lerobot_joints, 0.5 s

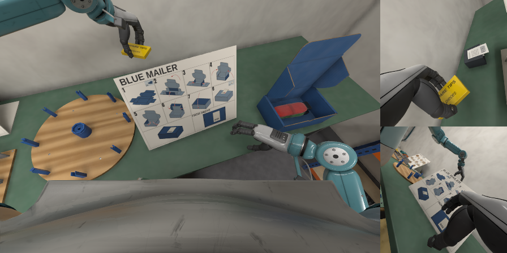R joints -25 23 15 137 78 -64 -52, 302 -182 915, 24 40 -88, 52 72 47, 71, tips 15 3 124, 21 89 125, 4 89 125. L joints 100 44 -91 96 69 -62 38, 589 193 1059, 2 5 -100, -95 32 0, 49, tips 15 -14 124, 21 -78 125, 4 -78 125. Torso joints 332. Base. Head 0 63. Camera 123 1 1368, 45 0 -89, 0 -100 0
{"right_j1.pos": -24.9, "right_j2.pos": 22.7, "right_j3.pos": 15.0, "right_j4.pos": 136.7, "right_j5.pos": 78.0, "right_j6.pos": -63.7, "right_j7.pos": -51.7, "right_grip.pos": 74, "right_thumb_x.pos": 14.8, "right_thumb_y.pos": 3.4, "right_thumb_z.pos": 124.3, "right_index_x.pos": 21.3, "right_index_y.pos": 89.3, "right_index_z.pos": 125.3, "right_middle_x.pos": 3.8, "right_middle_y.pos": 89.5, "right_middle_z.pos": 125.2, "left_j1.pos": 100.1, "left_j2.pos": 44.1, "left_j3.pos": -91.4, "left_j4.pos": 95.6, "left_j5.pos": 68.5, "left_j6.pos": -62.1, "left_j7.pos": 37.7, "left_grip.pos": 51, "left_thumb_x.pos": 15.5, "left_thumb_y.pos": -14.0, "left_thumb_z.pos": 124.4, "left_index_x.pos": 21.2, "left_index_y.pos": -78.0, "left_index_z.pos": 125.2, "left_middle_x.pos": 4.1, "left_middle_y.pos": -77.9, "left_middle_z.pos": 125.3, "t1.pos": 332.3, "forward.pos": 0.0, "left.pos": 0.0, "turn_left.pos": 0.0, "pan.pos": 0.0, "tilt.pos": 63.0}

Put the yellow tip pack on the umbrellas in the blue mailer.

{"right_j1.pos": -25.1, "right_j2.pos": 22.6, "right_j3.pos": 15.1, "right_j4.pos": 136.9, "right_j5.pos": 78.1, "right_j6.pos": -63.6, "right_j7.pos": -51.7, "right_grip.pos": 74, "right_thumb_x.pos": 14.8, "right_thumb_y.pos": 2.7, "right_thumb_z.pos": 124.3, "right_index_x.pos": 21.3, "right_index_y.pos": 89.5, "right_index_z.pos": 125.3, "right_middle_x.pos": 3.8, "right_middle_y.pos": 89.4, "right_middle_z.pos": 125.2, "left_j1.pos": 110.0, "left_j2.pos": 42.2, "left_j3.pos": -88.5, "left_j4.pos": 107.6, "left_j5.pos": 72.1, "left_j6.pos": -76.8, "left_j7.pos": 53.5, "left_grip.pos": 36, "left_thumb_x.pos": 16.2, "left_thumb_y.pos": -31.7, "left_thumb_z.pos": 121.7, "left_index_x.pos": 21.0, "left_index_y.pos": -66.8, "left_index_z.pos": 123.6, "left_middle_x.pos": 4.2, "left_middle_y.pos": -69.6, "left_middle_z.pos": 123.7, "t1.pos": 331.4, "forward.pos": -0.1, "left.pos": -0.3, "turn_left.pos": 0.0, "pan.pos": 0.0, "tilt.pos": 62.9}
